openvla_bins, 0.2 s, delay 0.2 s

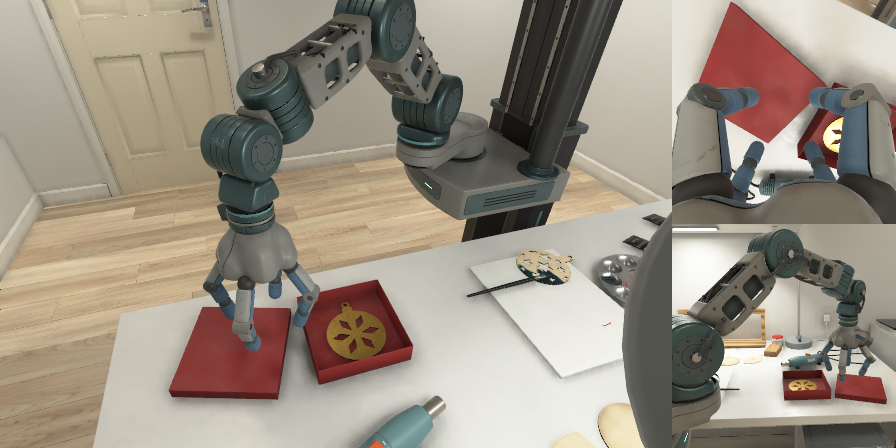R -108 135 576, 0 86 52, 99 8 -13, 86, tips 0 -52 157, 52 0 157, 0 52 157, -52 0 157. Camera 1287, -1 -80 -59

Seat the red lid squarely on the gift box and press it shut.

120 129 127 127 125 125 137 128 128 128 128 128 128 128 128 128 128 128 128
